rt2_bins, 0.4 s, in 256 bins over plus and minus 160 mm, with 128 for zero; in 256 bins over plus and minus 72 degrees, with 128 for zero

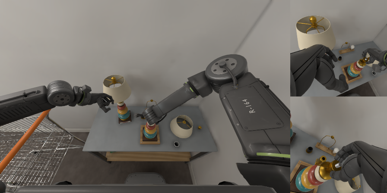R 454 -39 311, 0 0 -100, 97 -25 0, 28, tips 12 18 105, 20 59 105, 5 58 106, -8 34 54, -18 33 49. L 411 163 472, -25 -64 -72, -95 3 31, 23, tips 13 -15 91, 14 -64 91, 5 -37 63, -8 -33 55, -18 -33 50. Base. Head 0 48. Camera 133 3 859, 67 0 -74, 0 -100 0

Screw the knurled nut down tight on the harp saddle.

0 128 127 128 128 127 184 164 128 128 128 128 129 128 128 128 128 128 128 129 128 128 128 128 127 128 128 128 128 180 128 128 128 128 128 128 128 128 128 128 128 128 128 128 128 128 128 128 128 128
